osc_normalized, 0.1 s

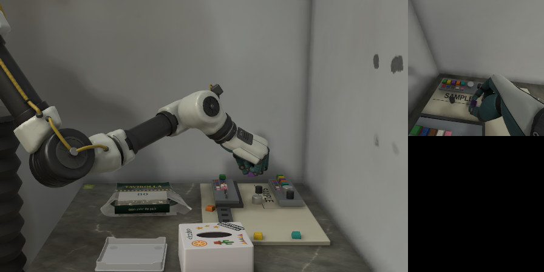R 574 -419 92, 44 29 -85, 55 -83 0, 4, tips 15 32 125, 16 58 126, 7 44 71, -10 40 63, -21 39 57. Camera -384 -1154 411, 72 67 -19, 68 -73 1

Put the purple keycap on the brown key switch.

[0.029, 0.137, -0.016, -0.006, 0.004, 0.036, 1.00, 0.000, 0.000, 0.000, 0.000, 0.000, 0.000, 0.000, 0.000, 0.000, 0.000, 0.000, 0.000, 0.000, 0.000, 0.000]
